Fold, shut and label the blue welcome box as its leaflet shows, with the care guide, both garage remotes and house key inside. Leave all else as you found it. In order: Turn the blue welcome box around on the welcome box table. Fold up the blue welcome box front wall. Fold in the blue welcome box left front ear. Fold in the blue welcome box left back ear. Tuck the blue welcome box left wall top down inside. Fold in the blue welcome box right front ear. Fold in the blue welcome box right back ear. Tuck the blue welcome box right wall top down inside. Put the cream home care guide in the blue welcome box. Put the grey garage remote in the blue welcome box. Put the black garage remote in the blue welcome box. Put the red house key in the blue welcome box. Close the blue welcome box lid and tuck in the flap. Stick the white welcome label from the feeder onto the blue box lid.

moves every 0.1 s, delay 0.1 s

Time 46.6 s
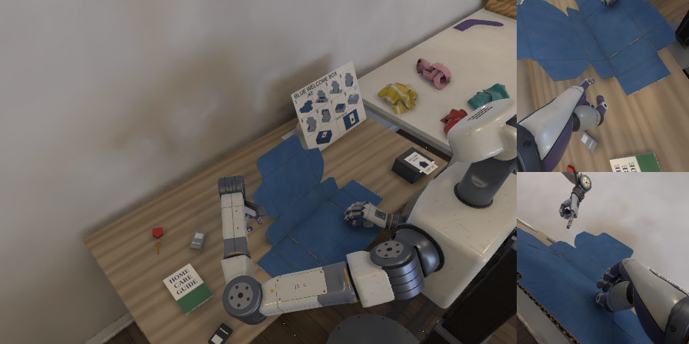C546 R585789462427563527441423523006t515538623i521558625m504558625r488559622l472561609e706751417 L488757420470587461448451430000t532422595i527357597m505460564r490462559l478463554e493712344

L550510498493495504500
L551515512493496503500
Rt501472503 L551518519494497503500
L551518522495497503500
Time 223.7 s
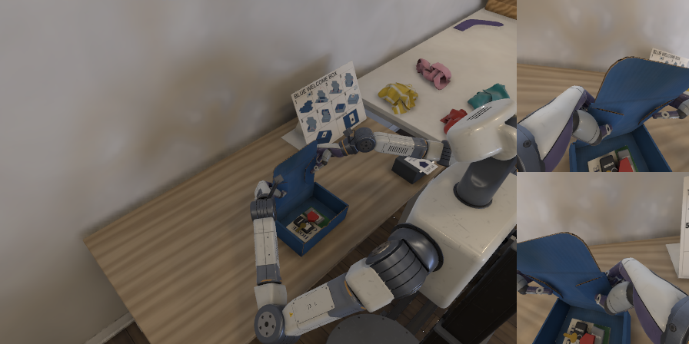C546 R547751492443559443434509575005t515533623i523552625m504554625r488555621l473551608e673731492 L518751466564559550566492425004t515471624i521452625m505451624r488451621l473449608e512742343

Rt500485500i502520499m500518500r500515500l499520501
Rt501478500i500521500m500521501r500519501l499521502
Rt501479499i499518500l499516501
Rt502485499i497508500r500509500l501511500
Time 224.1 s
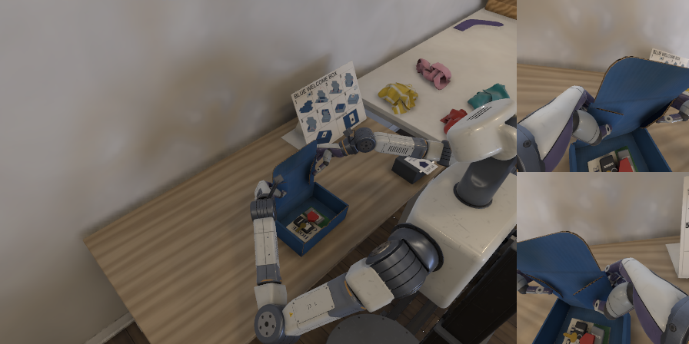C546 R547751492443559443434509575042t514515624i525572625m504573625r488572621l472571610e673731492 L518751466564559550566492425004t515471624i520452625m505451624r487451621l473449608e512742343

Ri497503500l501506499
Rt502497500
Rt501502501
Rt501504501
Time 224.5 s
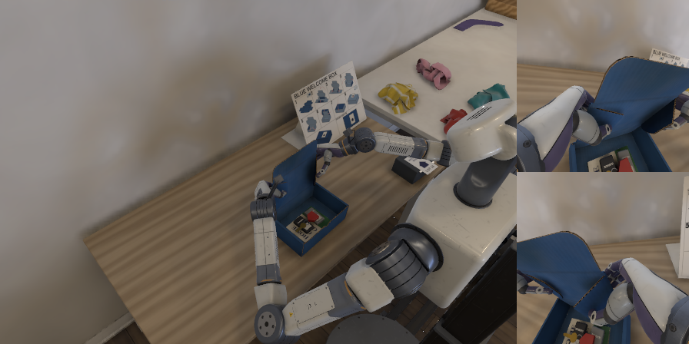C546 R547751492443559443434509575057t516504623i522576625m504577625r488577621l472579609e673731492 L518751466564559550566492425004t515471623i520452625m505451624r487451621l473449608e512742343

Rt500506501
Rt500507501
Rt500507501 Lt500472489m500507496
Rt500507501
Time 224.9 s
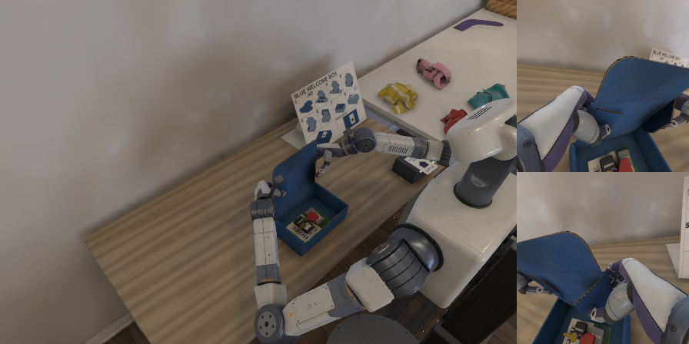C546 R547751492443559443434509575053t516509624i521577625m504577625r488577621l472579609e673731492 L518751466564559550566492425004t515471623i520452625m505451624r487451621l473449608e512742343

Rt499506500
Rt499506500
hold
hold
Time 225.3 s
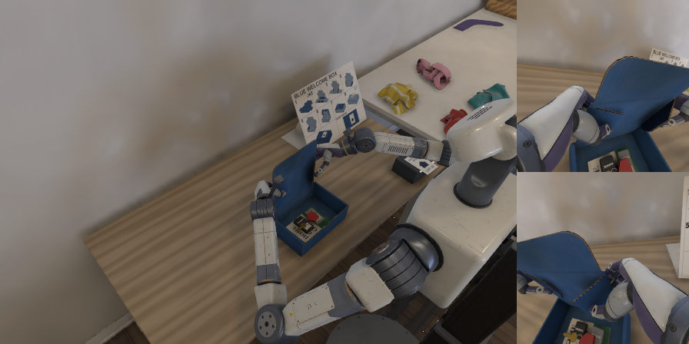C546 R547751492443559443434509575048t515513625i521577625m504577625r488577621l472579609e673731492 L518751466564559550566492425004t514471623i520452625m505451624r487451621l473449608e512742343

R502501498501498501500
R506502496503497502500
R513501501502497502500
R520500509
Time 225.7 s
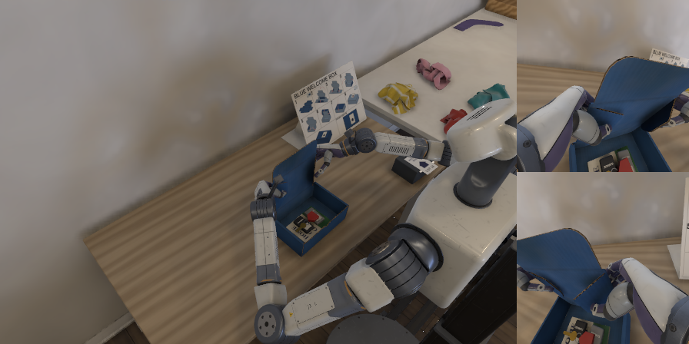C546 R549751491443559442432506573046t515516625i521577625m504577625r488577621l472579609e676730491 L518751466564559550566492425004t514471623i520452625m505451624r487451621l473449608e512742343

R524497519501500500500t500501499
R525493524502501500500t500499500 Lt499472489r501506497
R518476524510504501500t500500499
R509459521519507502500t500501500
